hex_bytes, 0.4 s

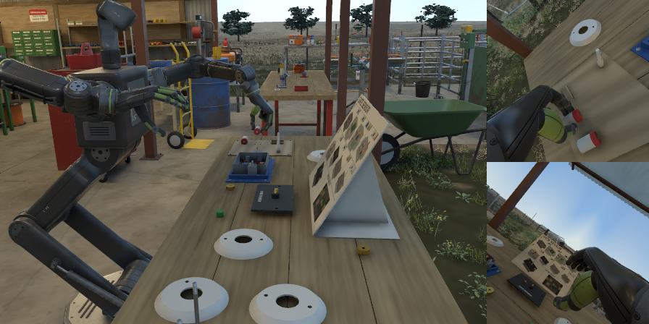R -182 215 1089, 69 71 11, 71 -70 10, 70, tips 15 5 125, 21 89 126, 4 89 125, -12 90 122, -27 91 108. L 52 397 1777, -25 97 2, -96 -25 12, 20, tips 15 -26 124, 23 -61 125, 6 -61 125, -10 -41 57, -22 -41 51. Base. Camera 460, -1 29 96, 100 3 0

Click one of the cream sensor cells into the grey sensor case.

7FD7FE7FF800800800477800800800800800800800800800800800800800800800BED8646EA7F67F87F8F248008008008008008008008008008057EA7F7800800800800800800
